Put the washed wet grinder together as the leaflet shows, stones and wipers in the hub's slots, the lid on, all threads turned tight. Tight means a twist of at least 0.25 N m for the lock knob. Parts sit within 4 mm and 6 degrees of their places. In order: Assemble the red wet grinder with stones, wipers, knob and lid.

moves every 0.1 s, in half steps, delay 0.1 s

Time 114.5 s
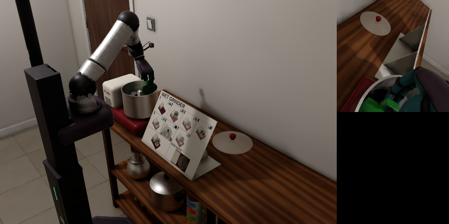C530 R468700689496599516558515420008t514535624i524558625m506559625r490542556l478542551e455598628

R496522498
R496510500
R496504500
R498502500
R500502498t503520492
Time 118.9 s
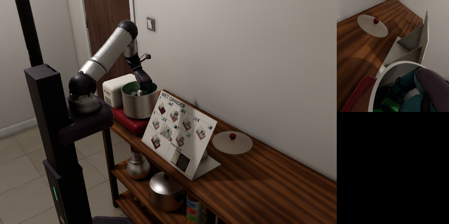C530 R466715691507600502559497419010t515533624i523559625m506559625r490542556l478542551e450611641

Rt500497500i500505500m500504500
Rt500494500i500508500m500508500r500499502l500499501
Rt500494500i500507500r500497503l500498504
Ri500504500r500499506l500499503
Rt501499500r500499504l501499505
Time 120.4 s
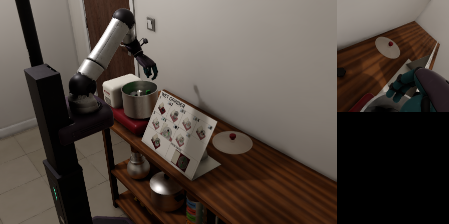C530 R473688693505600504584498445026t515526624i523567625m506567625r490540566l479539560e449593628

R542440504500436500500e506454436
R542442504500434500500e506456434
R534452504500444500500e506466444
R522470500502466498500
hold
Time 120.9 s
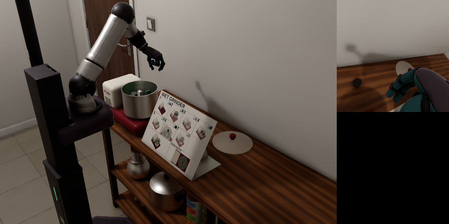C530 R480678694503600505599498483026t515526624i523567625m506567625r490540566l479539560e450585616

R502496498
hold
R500498496500500500500
R500498496
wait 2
Re484494506
Re466486512
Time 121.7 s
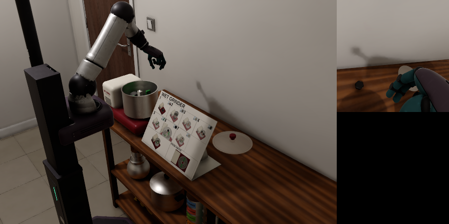C530 R481678694504600506599497485026t515526624i523567625m506567625r490540566l479539560e449584615

Re452482516
R498498498e446482518
Re446484518
Re448486518
hold
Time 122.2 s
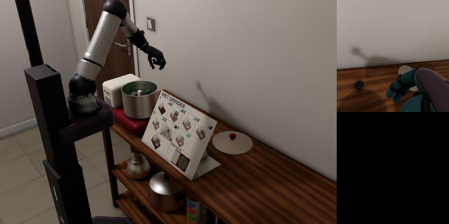C530 R481678694504600506599497485026t515526624i523567625m506567625r490540566l479539560e439580618

hold
Re490498506
hold
hold
hold
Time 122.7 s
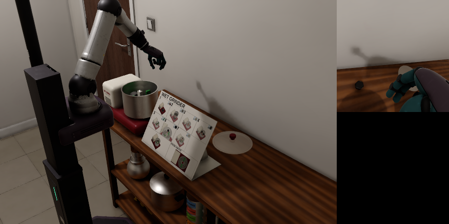C530 R481678694504600506599497485026t515526624i523567625m506567625r490540566l479539560e436579619

hold
R524526500500478502500t500491500i500509500m501509500
R548554506498456502500t500484500i500516500m501516500
R568576510498440502500m500514500
R574582512498436500500t500492500
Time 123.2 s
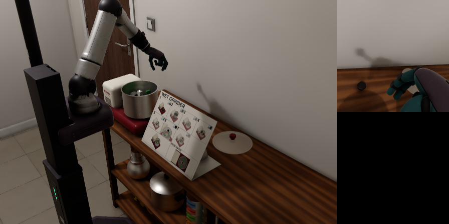C530 R484681695502600505600498495043t515518624i524576625m507576625r490540566l479539560e438580619

R572584510498434500500
R572584510498432500500
R572584512498432500500
R574584512498432500500e592568490
R572584512500432498500e606582478
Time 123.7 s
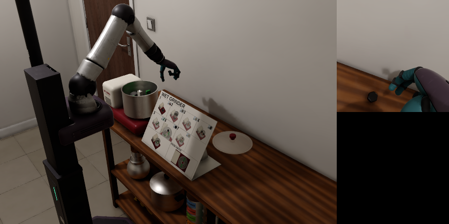C530 R500701698499600502589499546058t515510624i523583625m506583625r490540566l479539560e455592620

R572584512500432498500e620600460
R572582512500432498500
R572580514500434498500
R574578514500436498500e628686410
R574574512502438498500
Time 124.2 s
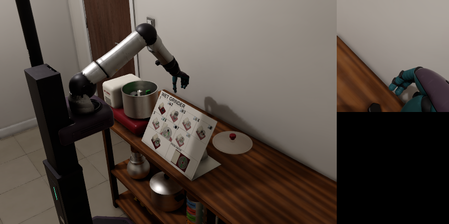C530 R515719702499600499557501582058t515510624i523583625m506583625r490540566l479539560e481618608

R558556504502454498500
hold
R512510496502488500500
R502500498502496500500
hold
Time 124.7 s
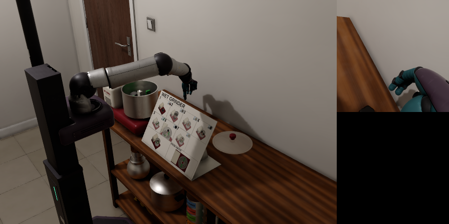C530 R524728703500600499535501594058t515510624i523583625m506583625r490540566l479539560e489638601

hold
R500532498
R500564498500502500500
R498588498
R500588500
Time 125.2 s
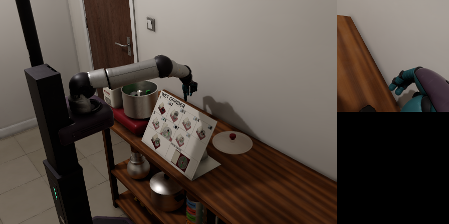C530 R524734703500600500535500594058t515510624i523583625m506583625r490540566l479539560e489644602

R498586500
R498584498e494570512
R498578496
R498564498
R498542498
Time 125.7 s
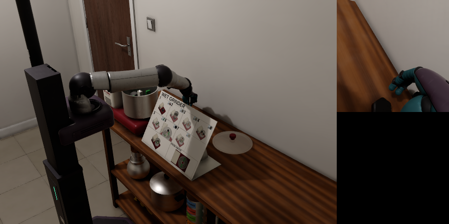C530 R524752703500600500535500594058t515510624i523583625m506583625r490540566l479539560e488657605

hold
hold
hold
hold
Rt500513500i500488500m500488500
hold
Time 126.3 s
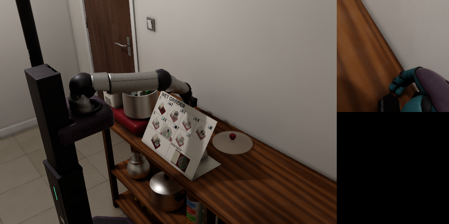C530 R524756703500600500535500594057t515511624i524583625m506583625r490540566l479539560e488659606

Rt500503500i500497500m500496500
Rt501509499i500496500m500497499r500500499l500500499
Rt502524494i499489498m500490497r500500498l500500497
Rt503536487i498482495m500483494r500500497l501500497
R500488498t503533488i498482495r500500497
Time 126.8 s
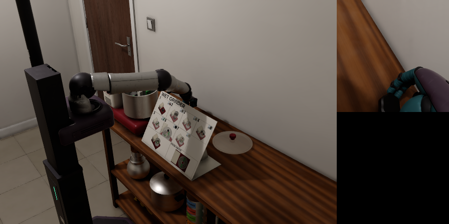C530 R524756703500600500535500594035t516523624i524574625m506573625r491540564l479539558e488659606

R500472498t503531490m499483495r500500497l501501497
R500454498t502527491i498483496m499485495r500500497
R500440498t502524493i499486497m500488496r500500497l500500498
R498430498t501520495i499489498m500490497r499500497l500500498
R498420498t501516496i499491498m500492498l500500498
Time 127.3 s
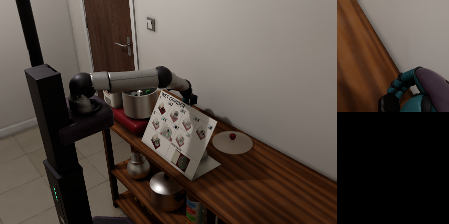C530 R524749703500600500535500594035t515523624i524573625m506573625r491540559l479540554e489651605

R498430498t501514497i499492499m500493499r500501498l500501498
R498454498t500512498m500494499
Rl500501499
Rr499501499
Ri499494499l500501499
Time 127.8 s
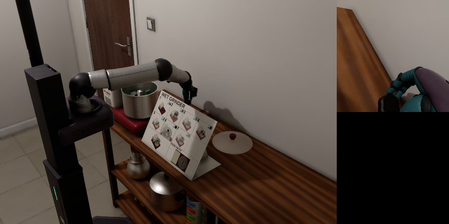C530 R524739703500600500535500594036t515522625i524573625m506572625r490541557l479541552e489645603

Rt501512498m500495499r500502499
R496494498500498500500t501511498i499495499
R478474492500480500500e510512474
R460448486500460500500t501510498m500496498
R446428482502444500500
R440420480502438500500
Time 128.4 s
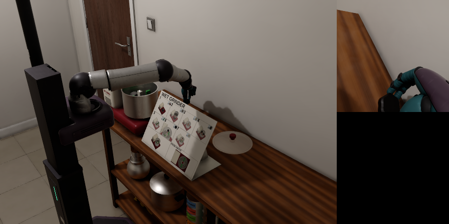C530 R520734702500600499522501597036t515521625i524573626m506573625r490543556l478542551e491645597

R436420480502434500500t501514497i499493499m500494499
R436420480500434500500t501516496i499492498m500493498
R436420482500434502500e504510480
R436418482500434502500
R438420480500434502500t501516496i499491498m500492498
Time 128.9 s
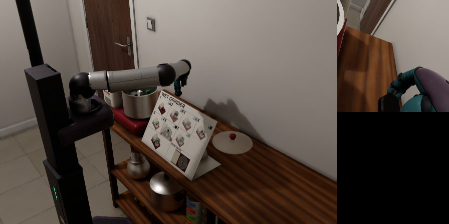C530 R507717698501600500476500597035t515522624i523573625m506573625r490543556l478542551e493646589

R438422480500434500500t502518496i499490498
R436426480500434500500t502519495m500491497
R434430482500434502500
R436436480500434502500e496492530
R436442480500434502500e494494532
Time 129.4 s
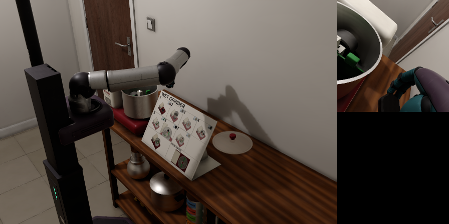C530 R495702694501600501435500576035t515522624i524573625m506572625r490543556l478542551e492643591

R436452480500434500500e492492534
R436458482498434500500e490494540
R436466482498434500500
R436474482498434500500
R438484480498436500500
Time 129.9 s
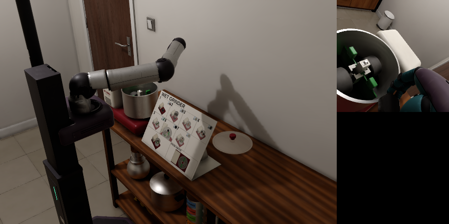C530 R482693691501600501407500537035t515522624i524573625m506572625r490543556l478542551e490641598

R438490480500436502500
R438496480500436502500
R438502480500436502500e486506542
R438508480500436500500e486508542
R440512480498438500500e486514540
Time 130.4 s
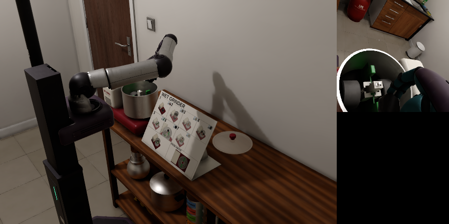C530 R470692687500600501400500496035t515522624i524573625m506572625r490543556l478542551e489641604

R442514480498440500500
R444518482500440500500e482494542
R450528482500448500500e484486532
R460532486500458500500e486492526
R474526490e492498516
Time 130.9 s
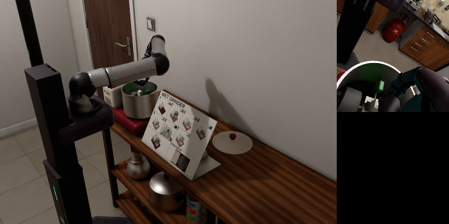C530 R457696684500600501413500451035t515522624i524573625m506572625r490543556l478542551e485641613

R488514494500488500500
Rt500518495m500492498
hold
hold
R500502498t501519495
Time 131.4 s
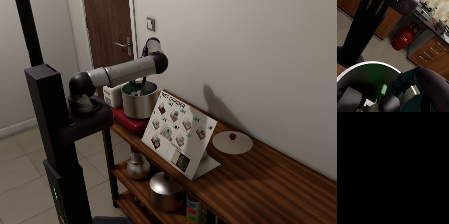C530 R455699683500600500417500444035t515522624i524573625m506572625r490543556l478542551e484641614

R502508500m500491497
R502512500
R502512500
R502512498
R500512498
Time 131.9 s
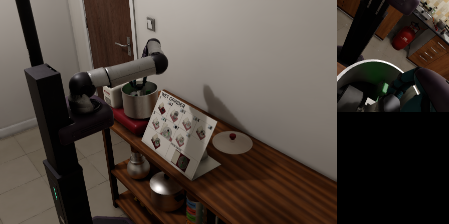C530 R456701683500600500417500444035t514522624i524573625m506572625r490543556l478542551e484642615

hold
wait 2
Rt503518496i499488498
hold
hold
R502498496500546500500
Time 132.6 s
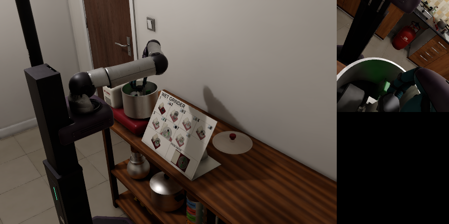C530 R455702684500600500417500444035t515523624i524574626m506573625r490543556l478542551e484642615

R502500494500592500500e534504418
R504498492502626502500
R502498490502638502500t502517497m500491498
R500498490502642502500e528468364
R500498490500642502500t504516497i498489498e514444372
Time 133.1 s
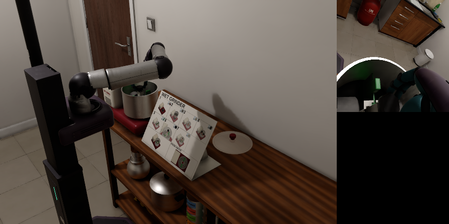C530 R456703683501600501401501510035t514523624i524573626m506573625r490543556l478542551e491639594

R498500492502640502500t505514497i498490498m500491498e498416390
R496500492502636502500t505512497i498492498m500493498e476374422
R494500490504620502500t504510498
R494500492502600502500
R492502492502586502500t503513497i499489498m500492498
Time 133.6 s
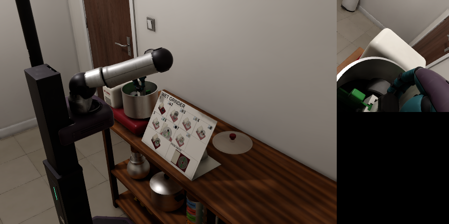C530 R456703682502600500451501587035t515523624i523574625m506573625r490543556l478542551e486614580

R492502492500576500500t504516496i499488498m500490497
R494502492502564500500
R494502492500552500500t505517496
R494502492500544500500i499488498
R494502492500542500500e340426604
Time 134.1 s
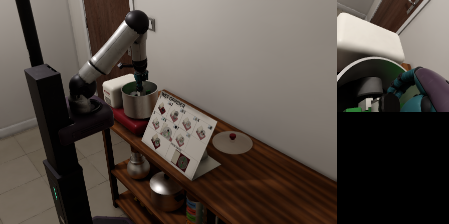C530 R455703682501600500498500600035t514524624i524574625m506573625r490543556l478542551e457582599

R494500492500542500500t506517496m500489497e346448594
R494500492500542500500e360466582
R494500494500542500500
R494500494500548500500
R494502494500554498500
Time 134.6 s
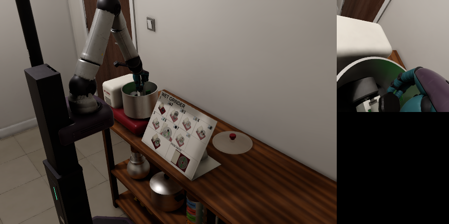C530 R455703682500600500528500596035t514524624i524574626m506574625r490543556l478542551e430575615

R494502494498560498500t506516496i498487497
R492502494498562498500
R492502496498566498500
R492502496498572498500
R492500498500578498500t504517496i498485497
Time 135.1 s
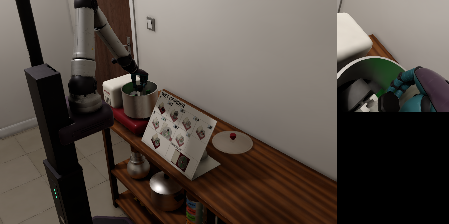C530 R455703682501600500566500575035t516524624i524575625m506573625r490543556l478542551e400578627

R492500498500588498500t503518496m500488497e330582548
R494500500500606498500e332606548
R494500502500624498500
R494500504500636498500t502517496m500490497
R494500504500640498500t501517496i499487497m500491497
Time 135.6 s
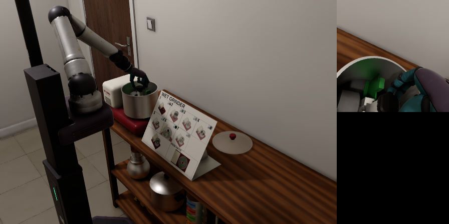C530 R455703682500600499599500512034t517524624i523574625m506572625r490543556l478542551e369599637

R496500504500642498500t501515496m500492497
R498502504500642500500i499488498
R498502504498642500500t502514497i499489498
R500500504498642500500t503515497
R502500502498642502500t503516496i498488497m500491497
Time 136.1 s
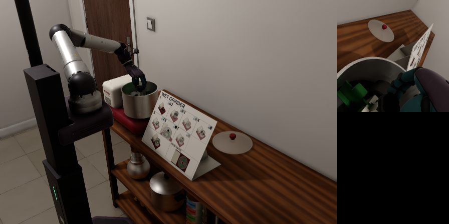C530 R454703683500600500562500421035t515523624i524574625m506573625r490543556l478542551e375619652

R502500502500642502500
R504502500500642502500m500490497e618536540
R504500498500628502500t503517496i499487497
R502500498500586502500t503519496m500489497
R502500498500544502500i499486497
